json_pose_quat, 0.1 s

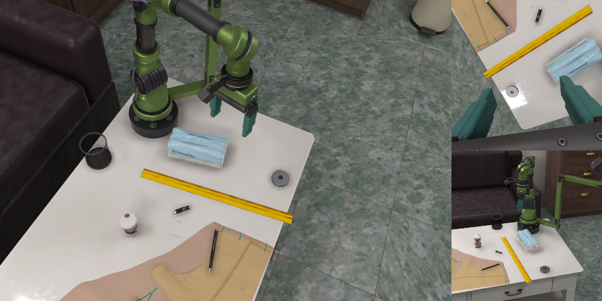R 331 126 361, 11 -3 -99, -86 -50 -8, 87. Camera 818 -145 1091, -47 26 -84, 36 93 8
{"arm": {"position": [0.331, 0.126, 0.361], "rotation": [0.012, -0.863, 0.501, -0.055], "gripper": 0.087}}

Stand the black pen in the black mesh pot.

{"arm": {"position": [0.328, 0.116, 0.325], "rotation": [0.001, -0.878, 0.468, -0.096], "gripper": 0.047}}
